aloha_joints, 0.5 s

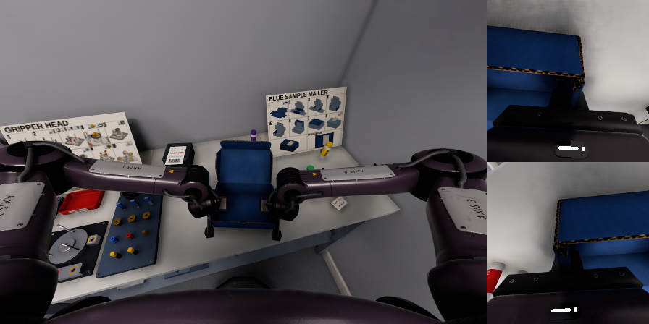R joints 80 37 -108 119 -68 -45 170, 426 -112 21, 45 -2 -89, 4 100 0, 9. L joints 84 36 -111 119 -63 -43 166, 434 105 26, 46 -2 -89, 3 100 -1, 19. Torso joints 765. Base. Head 0 49. Camera 131 1 623, 66 0 -75, 0 -100 0
[1.468, 0.633, -1.945, 2.081, -1.097, -0.753, 2.893, 0.17, 1.398, 0.639, -1.886, 2.078, -1.184, -0.792, 2.975, 0.08, 0.765, 0.000, 0.000, 0.000, 0.001, 0.852]

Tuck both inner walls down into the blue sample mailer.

[1.439, 0.631, -1.964, 2.049, -1.046, -0.774, 2.840, 0.00, 1.384, 0.646, -1.908, 2.070, -1.134, -0.825, 2.933, 0.00, 0.764, 0.000, 0.000, 0.001, -0.001, 0.850]
